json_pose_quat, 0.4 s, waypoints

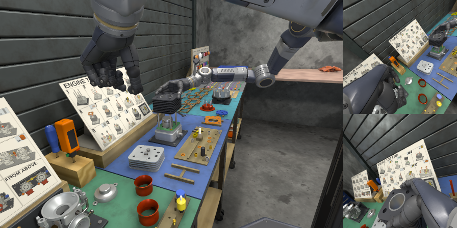R 603 -35 208, 4 92 -39, 100 -1 7, 96, tips 17 -8 124, 21 102 125, 2 105 126, -13 109 119, -29 110 98. L 461 438 356, -6 -17 -98, -94 34 0, 8, tips 17 -31 106, 18 -63 107, 7 -44 74, -10 -40 66, -22 -39 59. Base. Camera 231 735 457, 39 -84 -37, -91 -41 -4
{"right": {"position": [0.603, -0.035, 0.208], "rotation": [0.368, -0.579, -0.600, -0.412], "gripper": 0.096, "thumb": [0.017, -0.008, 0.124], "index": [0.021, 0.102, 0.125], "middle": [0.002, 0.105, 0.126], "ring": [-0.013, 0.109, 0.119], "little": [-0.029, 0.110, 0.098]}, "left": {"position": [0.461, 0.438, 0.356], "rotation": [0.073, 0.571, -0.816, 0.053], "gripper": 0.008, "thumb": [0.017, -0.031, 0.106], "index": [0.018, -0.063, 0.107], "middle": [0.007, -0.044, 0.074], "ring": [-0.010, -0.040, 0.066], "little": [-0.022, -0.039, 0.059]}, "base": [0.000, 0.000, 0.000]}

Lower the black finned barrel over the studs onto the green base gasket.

{"right": {"position": [0.603, -0.036, 0.172], "rotation": [0.367, -0.578, -0.601, -0.412], "gripper": 0.082, "thumb": [0.011, 0.025, 0.123], "middle": [0.005, 0.085, 0.126], "ring": [-0.012, 0.105, 0.120], "little": [-0.025, 0.102, 0.103]}, "left": {"rotation": [0.073, 0.570, -0.816, 0.053], "gripper": 0.007, "middle": [0.007, -0.044, 0.073], "little": [-0.021, -0.039, 0.059]}}
